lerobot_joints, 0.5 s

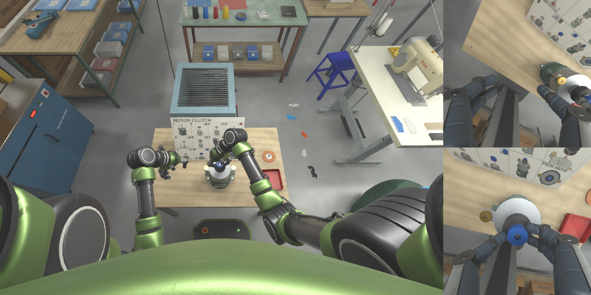R joints -24 4 93 40 -93 97, 429 10 987, 0 -1 -100, 35 -94 1, 32, tips 0 -26 145, 12 24 147, -12 22 146. L joints 11 -17 122 38 -90 114, 376 213 1039, 0 0 -100, 50 -87 0, 66, tips 0 42 145, 12 -41 147, -12 -41 147. Torso joints 838. Base. Head 0 63. Camera 96 1 1824, 45 0 -89, 0 -100 0
{"right_j1.pos": -24.0, "right_j2.pos": 3.8, "right_j3.pos": 93.0, "right_j4.pos": 39.7, "right_j5.pos": -93.1, "right_j6.pos": 96.9, "right_grip.pos": 25, "right_thumb_x.pos": 0.0, "right_thumb_y.pos": -25.6, "right_thumb_z.pos": 144.9, "right_index_x.pos": 11.5, "right_index_y.pos": 23.9, "right_index_z.pos": 146.7, "right_middle_x.pos": -11.5, "right_middle_y.pos": 22.3, "right_middle_z.pos": 146.4, "left_j1.pos": 11.5, "left_j2.pos": -17.5, "left_j3.pos": 122.4, "left_j4.pos": 37.6, "left_j5.pos": -89.9, "left_j6.pos": 113.5, "left_grip.pos": 52, "left_thumb_x.pos": 0.0, "left_thumb_y.pos": 42.3, "left_thumb_z.pos": 145.5, "left_index_x.pos": 11.5, "left_index_y.pos": -40.9, "left_index_z.pos": 146.7, "left_middle_x.pos": -11.5, "left_middle_y.pos": -40.9, "left_middle_z.pos": 146.7, "t1.pos": 838.3, "forward.pos": 0.0, "left.pos": 0.0, "turn_left.pos": 0.0, "pan.pos": 0.0, "tilt.pos": 62.9}

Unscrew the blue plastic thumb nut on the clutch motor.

{"right_j1.pos": -31.1, "right_j2.pos": -5.1, "right_j3.pos": 102.7, "right_j4.pos": 10.5, "right_j5.pos": -58.8, "right_j6.pos": 163.8, "right_grip.pos": 28, "right_thumb_x.pos": 0.0, "right_thumb_y.pos": -26.1, "right_thumb_z.pos": 145.5, "right_index_x.pos": 11.5, "right_index_y.pos": 23.2, "right_index_z.pos": 146.7, "right_middle_x.pos": -11.5, "right_middle_y.pos": 24.4, "right_middle_z.pos": 146.4, "left_j1.pos": 11.5, "left_j2.pos": -17.4, "left_j3.pos": 122.3, "left_j4.pos": 37.6, "left_j5.pos": -89.9, "left_j6.pos": 113.6, "left_grip.pos": 52, "left_thumb_x.pos": 0.0, "left_thumb_y.pos": 42.4, "left_thumb_z.pos": 145.7, "left_index_x.pos": 11.5, "left_index_y.pos": -41.3, "left_index_z.pos": 146.9, "left_middle_x.pos": -11.5, "left_middle_y.pos": -41.3, "left_middle_z.pos": 146.9, "t1.pos": 838.3, "forward.pos": 0.2, "left.pos": -0.1, "turn_left.pos": 0.0, "pan.pos": 0.0, "tilt.pos": 62.9}
